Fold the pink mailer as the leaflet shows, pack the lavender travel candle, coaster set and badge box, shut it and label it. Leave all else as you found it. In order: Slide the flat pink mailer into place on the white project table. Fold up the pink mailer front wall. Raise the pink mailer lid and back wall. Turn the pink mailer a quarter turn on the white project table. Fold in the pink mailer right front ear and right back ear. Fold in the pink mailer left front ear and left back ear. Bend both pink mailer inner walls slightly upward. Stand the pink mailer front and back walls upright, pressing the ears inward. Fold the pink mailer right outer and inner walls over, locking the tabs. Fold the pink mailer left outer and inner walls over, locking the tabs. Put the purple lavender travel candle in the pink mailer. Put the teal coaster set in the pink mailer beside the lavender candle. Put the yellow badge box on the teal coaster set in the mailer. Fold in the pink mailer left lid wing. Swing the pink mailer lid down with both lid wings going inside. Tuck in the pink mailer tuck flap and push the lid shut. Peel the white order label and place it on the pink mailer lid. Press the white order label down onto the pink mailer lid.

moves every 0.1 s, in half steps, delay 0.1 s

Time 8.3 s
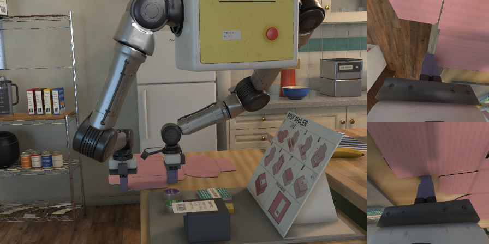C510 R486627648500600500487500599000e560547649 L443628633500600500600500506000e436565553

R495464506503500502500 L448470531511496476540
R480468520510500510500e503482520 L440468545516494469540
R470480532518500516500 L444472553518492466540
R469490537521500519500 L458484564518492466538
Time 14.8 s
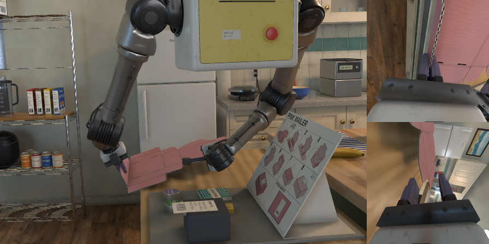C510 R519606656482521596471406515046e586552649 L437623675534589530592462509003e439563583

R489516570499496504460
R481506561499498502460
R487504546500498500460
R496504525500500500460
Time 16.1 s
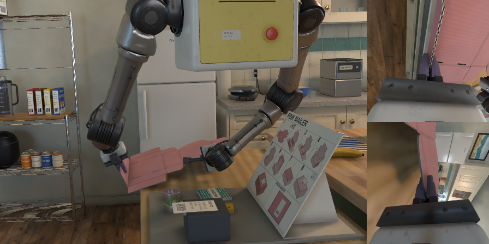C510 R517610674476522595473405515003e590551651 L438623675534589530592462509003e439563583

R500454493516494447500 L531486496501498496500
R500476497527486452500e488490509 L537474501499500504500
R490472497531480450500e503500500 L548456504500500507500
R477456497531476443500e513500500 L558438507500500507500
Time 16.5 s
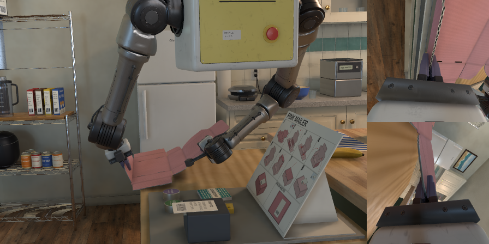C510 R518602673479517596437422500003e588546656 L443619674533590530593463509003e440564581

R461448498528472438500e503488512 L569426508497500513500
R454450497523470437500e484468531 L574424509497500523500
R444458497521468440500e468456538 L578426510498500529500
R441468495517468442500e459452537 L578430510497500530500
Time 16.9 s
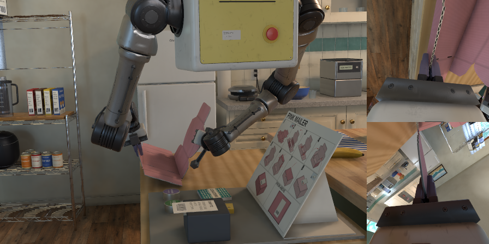C510 R510591672467512594411461474003e588543659 L456604675518594529597479510003e443565580

R446480494511478450500e455462526 L572442508497500530500
R452488493505488461500 L562454505498500529500
R458492493502494471500 L549464502498502519500
R465494493501498478500 L538474504500502510500
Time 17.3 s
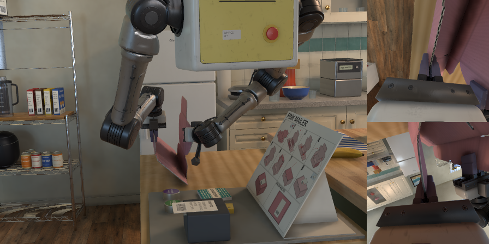C510 R500588672462519590408496462003e579536664 L469592677495596526599502510003e449565587

R475496496501498486500 L523484503501502506500
R482496497 L516492502500500503500
R488496499499496502500
R491496498499496504500 L503504500
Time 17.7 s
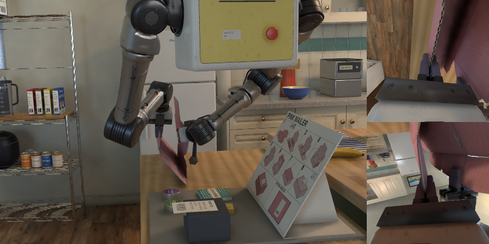C510 R496587671465522591408507462003e574535664 L473589677489596526599508510003e451565590

R496498499499496514500 L467524497503500487500
R500500497498496526500 L428546492503502477500
R501504498497498533500 L397572486504500472500
R501508498498498536500 L391588487503500470500
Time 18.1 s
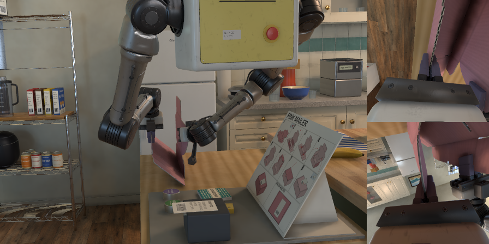C510 R497587671461519590408496461003e575536664 L463596676500596527600497509003e447565586

R506514499497498540500 L402592490502500474500
R509518502496500545540e515524484 L418584492502500481500
R514524501495500542540e513524483 L441566492499500494500
R514526501498498536540 L461546495497500508500
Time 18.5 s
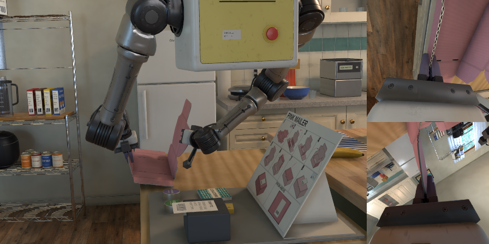C510 R498590671457509590414466462003e579540661 L443615674517594530597479509003e439564579

R514520501499498524540 L486526499497500518500
R513510500497500513532 L503512500496500528500
R512504491493498502500 L510506500495500536500
R516500479488494493500 L513508500494500544500
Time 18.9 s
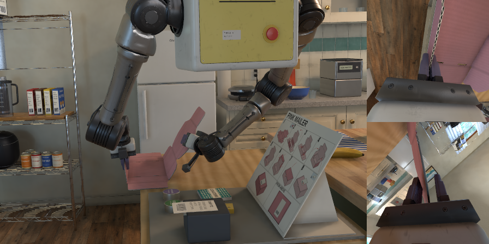C510 R501594671455504589421452462035e581544658 L440619674503596528599494510003e439564580

R525478454471486478500 L513514500495500542500
R534452433457480464460e552444548 L516520499495502536500
R540428435471468462460e552422558 L516524499496502535500
R543416450494454468460e562416553 L516524499495500536500
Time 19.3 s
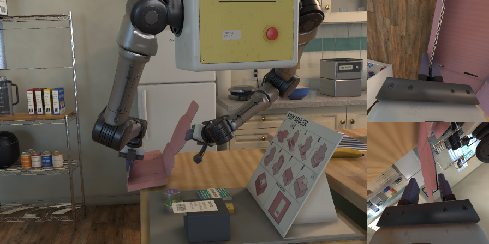C510 R506587660448532579417459462044e590538663 L443621674475593525597523509003e444565582

R549410459506448472500e582418541 L516522499496500535500
R549410462508446473500e596424526 L516518499496500532500
R549412462507446475463e606424513 L511510499497500520500
R556416467504450475500e602416505
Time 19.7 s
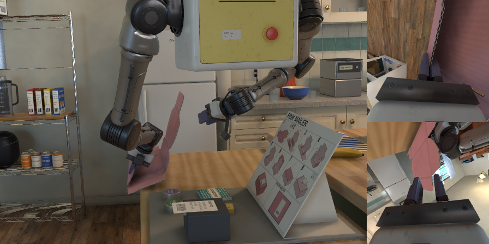C510 R516568651430543557431477432023e606521672 L445624675452585523588547508003e450566586

R566456490487478475500e593434494 L497502498502500474500
R573508516466512472500e573456488 L485490496504500442500
R567548534457538474500e543476490 L476476494506500434500
R560566544454550477500 L478470496505500441500
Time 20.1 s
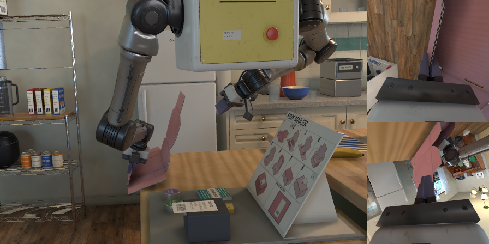C510 R531563651436564543432478430000e625507671 L443623674475594525597523509003e446566584

R556576546455554480500 L488480499504500462500
R557576544455556480500
R558574542456556479500
R555572543456556479500
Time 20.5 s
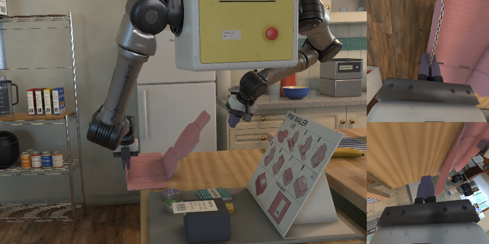C510 R543579660464585538408473473000e630506669 L441619674497596527600501509003e440564580

R555572540456556479500
R553570539457556480500
R553570536457554480500
R552568535457554480500
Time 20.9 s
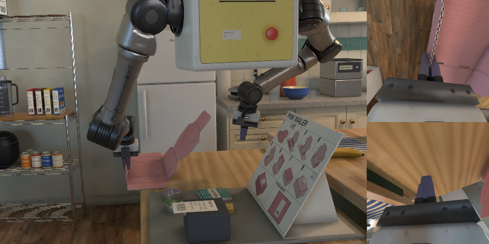C510 R555595669490598517403487520000e630507669 L441619674496596527600501509003e440564580

R533544523470536487500
R511516509488514496500
R503502500
hold
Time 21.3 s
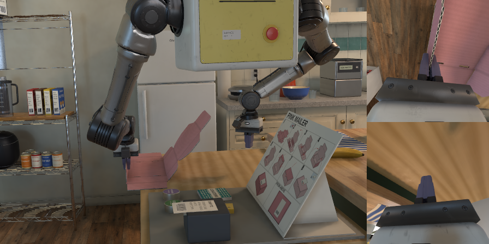C510 R560602673499600500409499542000e628509669 L441619674496596527600501509003e440564580

R503500500500500500500 L503502500500498500500
R502500501498520499500 L512500494501490496500
R502500501498542499500 L525500487500480490500
R501500498500554500500e505510494 L538500484501470488500
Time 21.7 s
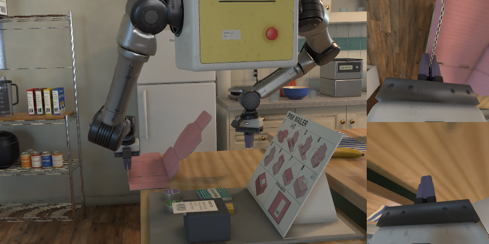C510 R560602674500600500414500551000e628509669 L442619673497596527599499514003e441565580

R501500498500558500500 L546500483502464491500
R500500500500558500500 L553500483502462494500
R500502500501558498500 L558500484502460494500
R500500500500558500500 L565502484503456492500
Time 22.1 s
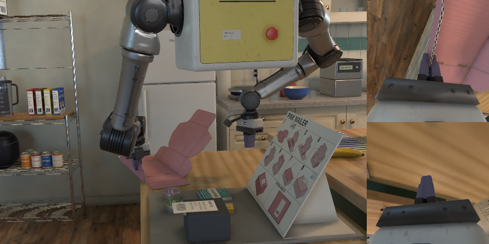C510 R561602673500600500443500582000e630512667 L453619669496596528591492540003e450569575

R500500500500558500500 L568502484505452491500
R500500500500558500500 L575502475506452492500
R500500500500558500500e505510494 L579502460505450494500
R500500500500558500500 L582502450508450493500
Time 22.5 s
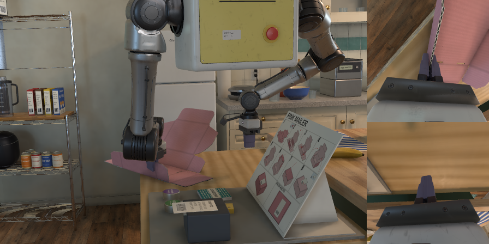C510 R560602673500600500484500599000e631515665 L468619664491595530570485569003e466573570

R501500498500556500500 L583502445508450493500
R501500498500558500500 L581502441508452496500
R500500500500558500500 L579502437508452496500
R500500500500556500500 L573502438508454496500e575482439
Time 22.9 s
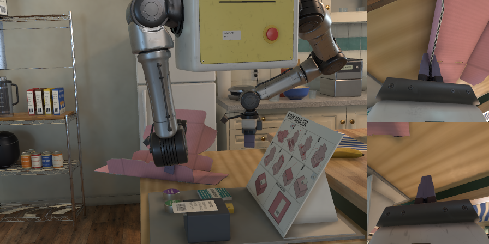C510 R561602673500600500527500596000e632518663 L485619652483594531538478590003e487574558

R500500500500558500500 L569502440508458499500e536486444
R497502500500558500500 L562502442508460499500e508494453
R497502500500558500500 L556504444508464499500e501496460
R500500500500558500500 L548504451506468499500e514492465
